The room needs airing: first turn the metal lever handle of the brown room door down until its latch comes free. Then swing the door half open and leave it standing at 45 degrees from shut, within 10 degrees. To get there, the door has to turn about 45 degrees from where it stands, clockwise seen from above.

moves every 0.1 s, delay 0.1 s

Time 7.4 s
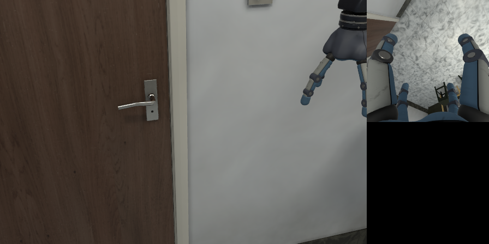C527 R587576434500600500525500403150t500414647i586500647m500586647r414500647e648532455

hold
R500502500
R500507500e500507500
R500513500e500514500
R500519500e500519500
R500523500e501521500
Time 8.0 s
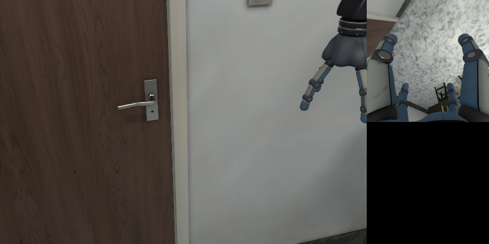C527 R587580434500600500525500403150t500414647i586500647m500586647r414500647e648535455

R500526500e501522500
R500524500e501522500
R500521500e500521500
R500520500e500521500
R500520500e500521500
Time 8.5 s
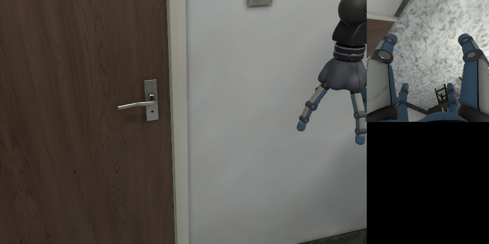C527 R587593434500600500525500403150t500414647i586500647m500586647r414500647e648547455

R500520500e500521500
R500521500e500521500
R500521500e500521500
R500520500e500521500
R500521500e500521500
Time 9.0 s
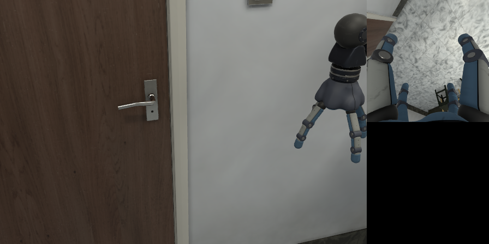C527 R587605434500600500525500403150t500414647i586500647m500586647r414500647e648558455

R500520500e500521500
R500517500e499520500
R500510500e499516500
R500504500
hold
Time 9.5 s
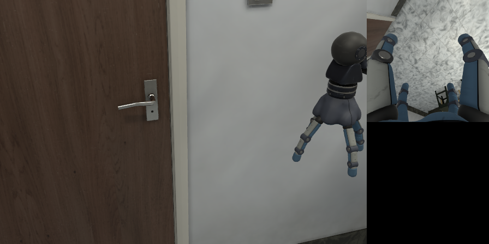C527 R587613434500600500525500403150t500414647i586500647m500586647r414500647e648569455

hold
hold
hold
hold
B505501496
B514504490
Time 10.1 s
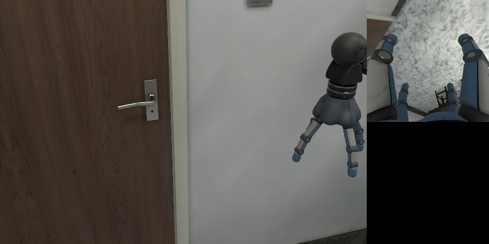C527 R587613434500600500525500403150t500414647i586500647m500586647r414500647e648569455

B523507484
B532509478
B540510472
B547512466
B553513462
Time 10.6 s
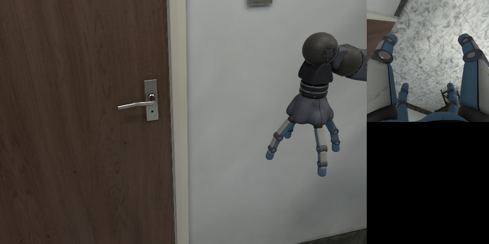C527 R569613436500600500517500401150t500414647i586500647m500586647r414500647e634569452

B558514458
B562515455
B565516453
B566516453
B567516452
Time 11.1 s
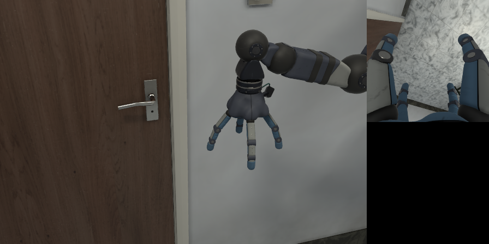C527 R534613444500600500501500400150t500414647i586500647m500586647r414500647e602569449

B566516453
B564516454
B560515457
B556514460
B550512464
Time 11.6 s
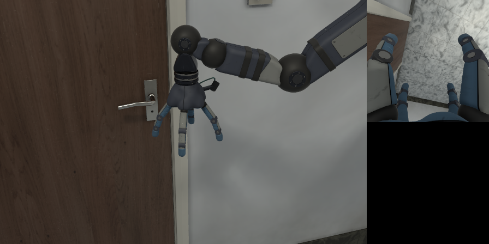C527 R499613459500600500483500401150t500414647i586500647m500586647r414500647e566569452

B543511468
B535509474
B528508480
B519506487
B510503493
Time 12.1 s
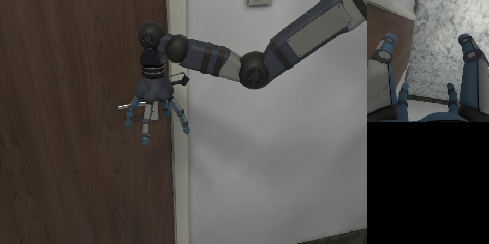C527 R479613470500600500473500404150t500414647i586500647m500586647r414500647e544569458

hold
hold
hold
hold
hold
R493505497499504504500t500503500i497500500m500497500r503500500
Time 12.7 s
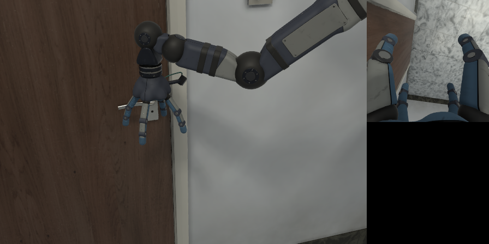C527 R478613471500600500473500404150t500414647i586500647m500586647r414500647e541569459

R485509494499510509500t500507500i493500500m500493500r507500500
R479512492499514513500t500510500i491500500m500491500r509500500
R474513493499517516500t500510500i490500500m500490500r510500500
R473514496499520518500t500509500i490500500m500490500r510500500
R474512499499522519500t500506500i490500500m500490500r510500500
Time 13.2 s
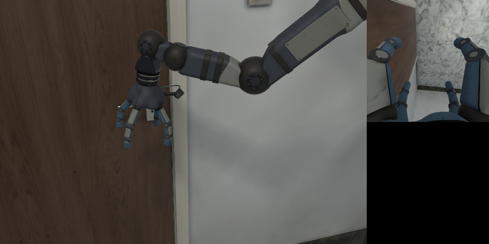C527 R469618468482598500455492411135t500425647i575500647m500575647r425500647e544572456

R477509502499523520500t500505500i489500500m500489500r511500500
R480507507500523520500t500505500i490500500m500490500r510500500
R484505513501523519500t500507500i496500500m500496500r504500500
R488503516502523519500t500507500i497500500m500497500r503500500
R494500519503523519500t500503500i489500499m500489499r511500499
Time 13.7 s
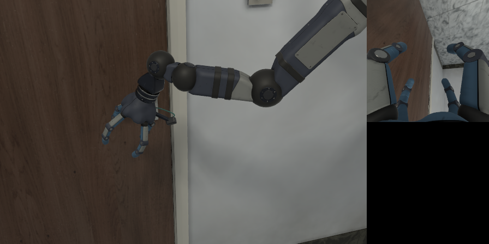C527 R456622471452587513429470437110t500435647i561500647m500561647r439500647e550578450

R499498521504523519500t500497500i500500499m500500499r500500499
R504495524504523520500t500499500i501500500m500501500r499500500
R510493526505523520500t500502499i501500500m500501500r499500500
R516491527506522519500t500504499i501500500m500501500r499500500
R519488526507521518500t500503500i501500500m500501500r499500500
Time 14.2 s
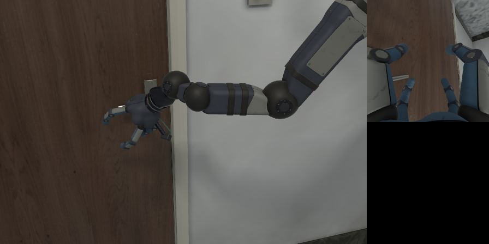C527 R457620484437565542423446467105t500438647i558500647m500558647r442500647e558584446

R522487524508519517500
R521488520508516514500
R518490515506512511500
R513492510505508508500
R508496505503505504500
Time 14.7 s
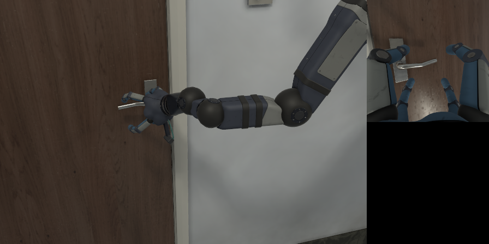C527 R467613497439540568433428482102t500441647i559500647m500559647r441500647e565588443

hold
hold
R500500500
R499500501t500501500i498500500m500498500r502500500
R493501508t500504500i495500500m500495500r505500500
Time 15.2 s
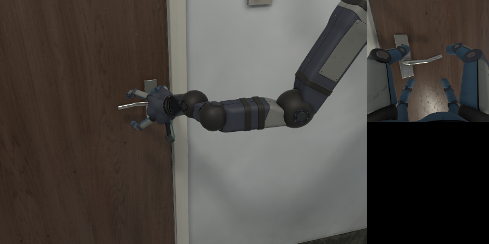C527 R469612498441536572435426483102t500441647i559500647m500559647r441500647e566588443

R487502517t500508500i491500500m500491500r509500500
R482504524t500510500i489500500m500489500r511500500
R481508525t500511500i489500500m500489500r511500500
R482508522t500511500i489500500m500489500r511500500
R485508518t500511500i488500500m500488500r512500500
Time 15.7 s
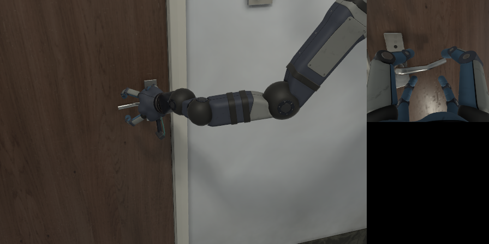C527 R461614509441536572435426483077t500454647i546500647m500546647r454500647e559585447

R488507514t500511500i488500500m500488500r512500500
R492505511t500511500i488500500m500488500r512500500
R496503505t500511500i488500500m500488500r512500500
Rt500511500i488500500m500488500r512500500
Rt500511500i488500500m500488500r512500500
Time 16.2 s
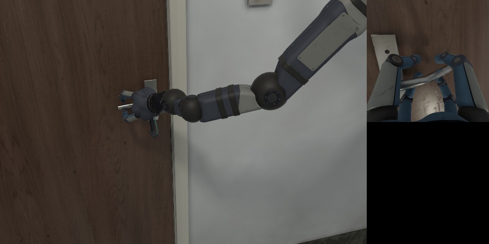C527 R456617514441536572435426483041t500471647i529500647m500529647r471500647e552580451

R500500500t500510500i489500500m500489500r511500500
R500501500501499499500t500506500i494500500m500494500r506500500
R500504500504498496500t500503499i495500498m500495498r505500498
R501509500507496492500t500509496i487500494m500487494r513500494
R501511500509494489500t500503498i496500498m500496498r504500498
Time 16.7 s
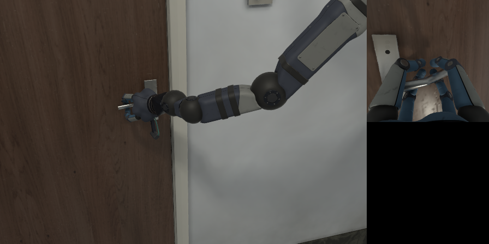C527 R456618514441536572432430479017t500483646i516500646m500516646r484500646e552580451

R503514501510494487500t500505498i493500497m501492497r507500497
R505514501511494486500t500497502i506500503m501503502r495500503
R506514501511493486500m502503502
R508513501511493486500m502503502
R508513501511493486500i502500501m504501501
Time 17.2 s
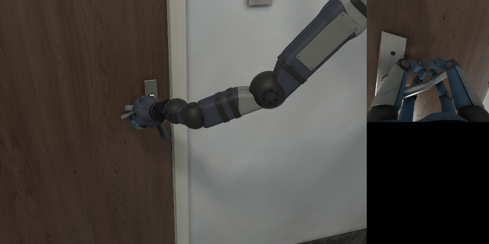C527 R458625515441536572422454458016t500485646i515500646m497517647r486500646e552580451

R508512500511493487500
R509511500511494488500m506498499
R509508500509495490500m506497498r499500500
R507505498506496492500m506496498
R506504492m505495498
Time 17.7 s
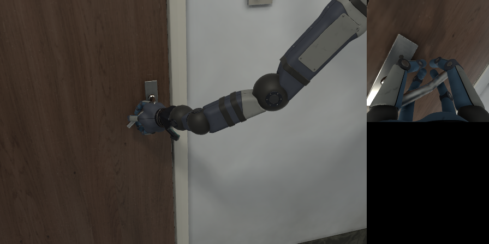C527 R461629515440535572420480443019t500485646i516500646m499519648r485500646e554581452

R505502484500500499500
R504500476497502503500m505494498
R502498470495504506500m505494498
R499496467492505510500m505494497
R497493466490506512500m504494497
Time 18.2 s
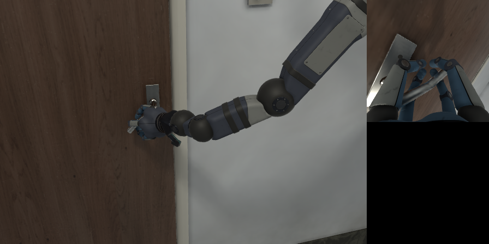C527 R462629505441536573419475447016t500485646i516500646m500517647r484500646e556583447

R497492468489507513500
R495490469489508514500
R496490470489508514500m501496499
R496490470489507514500
R496490471489507513500m500498500
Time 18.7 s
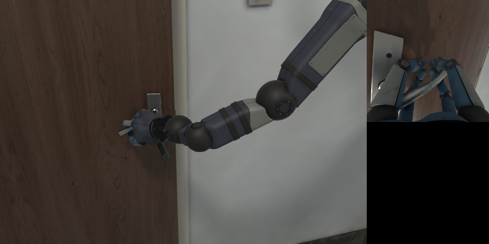C527 R460624488442536573424445466013t500485646i516500646m502514646r484500646e553580438

R497490472490506512500
R497491474491506511500m500499500
R498493477493505509500
R497494480495504507500m500500499
R498496484496503505500m500501500
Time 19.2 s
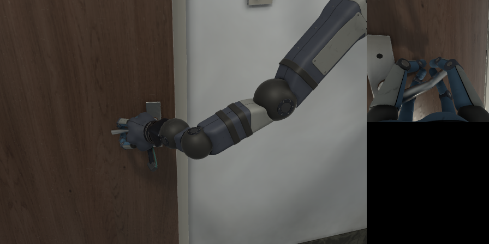C527 R458619474442536573434426484013t500485646i516500646m501513646r484500646e550576429

R498497487497502504500
R499498490498501503500m499502501
R499499494
hold
R500500501
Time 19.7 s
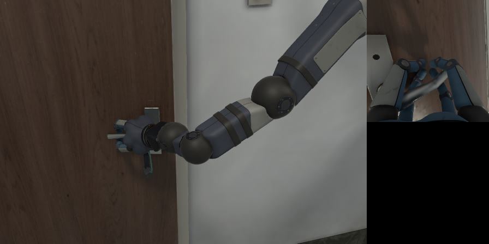C527 R458618468442536573438422489014t500485646i516500646m500515646r485500646e548573425

Rr499500501
Rt500498500i502500500m500503500r497500501
R502500498t500494500i505500500m500506500r493500501
R503499496t500491500i509500500m500509500r491500500
R505497493t500490500i511500500m500511500r489500500
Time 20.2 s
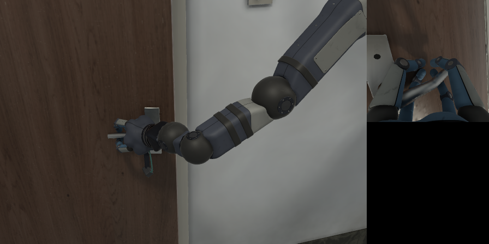C527 R458618468442536574438422489022t500481646i519500646m500519646r481500647e548573425

R506496492500499500500t500489500i512500500m500511500r489500500
R508497491500498501500t500489500i512500500m500512500r488500500
R509497491500496502500t500489500i512500500m500512500r488500500
R511495488500494502500t500489500i512500500m500512500r488500500
R515495487500492502500t500489500i512500500m500512500r488500500
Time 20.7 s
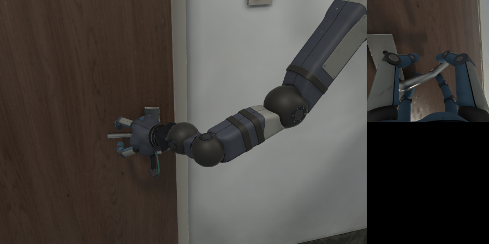C527 R462616463438535571440421486056t500463646i536500646m500536646r464500647e555578425

R519495484501490502500t500489500i511500500m500512500r488500500
R524495482502490503500t500489500i511500500m500512500r489500500
R529495480503489503500t500489500i512500500m500512500r489500500
R534496481504487502500t500489500i512500500m500511500r488500500
R541497485505486501500t500489500i512500500m500511500r488500500
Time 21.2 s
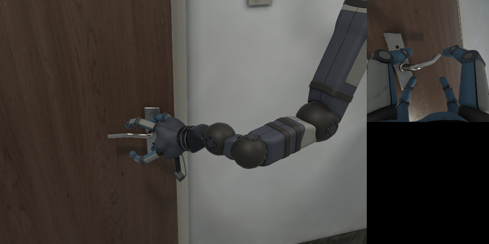C527 R475613453425531558447420473092t500446647i553500646m500554647r447500647e575590430

R546499490507486501500t500489500i511500500m500511500r488500500
R549501500508487499500t500489500i511500500m500512500r489500500
R548503510509489498500t500490500i511500500m500512500r489500500
R541505521509491498500t500490500i511500500m500511500r489500500
R532505528508493498500
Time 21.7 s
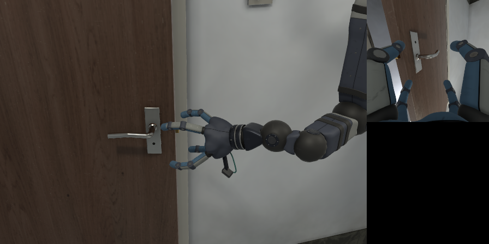C527 R500613452413526542454426451127t500428647i571500647m500571647r429500647e604597447

R520504529506494499500
R511503524504495500500
R506502520502496500500
R503501518501497500500
R501501518501498500500
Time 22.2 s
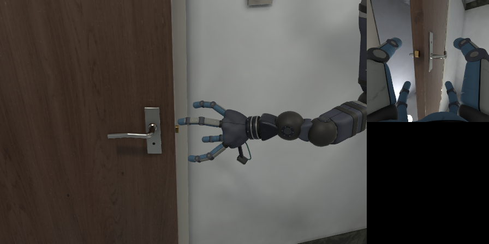C527 R508614465410525536458431441137t500423647i576500647m500576647r424500647e623593457

R499501518
R497501518500499500500
R495501517
R494500513
R495500510500499500500
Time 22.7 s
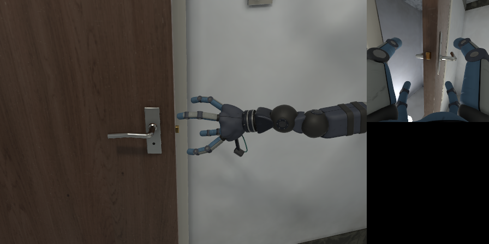C527 R506615475409524535459432440137t500423647i576500647m500576647r424500647e629593447

R497500506
hold
hold
hold
R489500500
R477500500500501500500
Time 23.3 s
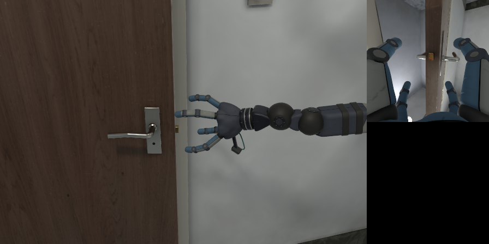C527 R505615477409524534459432439137t500423647i576500647m500576647r424500647e627593443

R470499499
R472500496500501500500
R476501493500502500500
R481500490
R487500486499501500500
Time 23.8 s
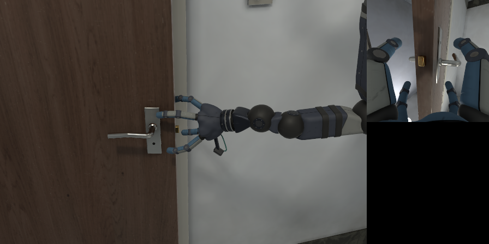C527 R491615475410524536458432440137t500423647i576500647m500576647r424500647e613596446

R492500484
R495500482500500500500
R496500476
R495499470500498500500r503502500
R494499465500496500500t500502501
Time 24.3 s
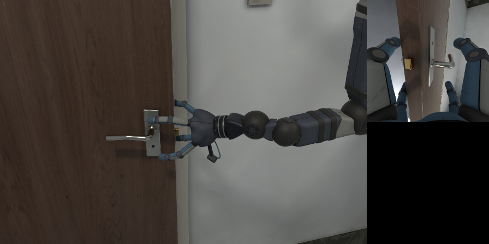C527 R488615466410524537457431441139t500422646i576500647m500576647r421499646e608596447

R492500459500495500500t500503501
R492500455500495500500t500503501r502502501
R491499453500495500500t500503500
R489499452500496500500r502502501
R488500453500496500500t500500499
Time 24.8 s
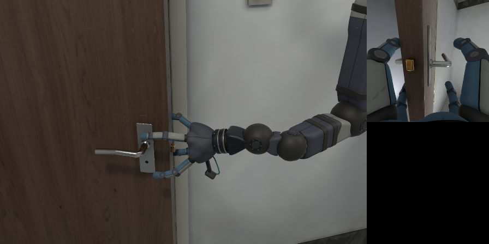C527 R484615444408524530462431438136t500424647i576500647m500576647r423500647e601597445

R488500454500495500500
R487500457500495500500t500498500
R487500459500496499500r500499500
R487500462500496499500r499499500
R487500464500496499500
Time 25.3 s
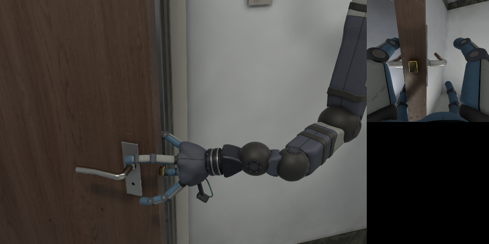C527 R477615420406524523467431435137t500423646i576500647m500576647r424501647e590595434

R487500468500497500500
R487500470500497500500
R488500473500497499500r501500500
R489500476500497499500
R490500479500497500500
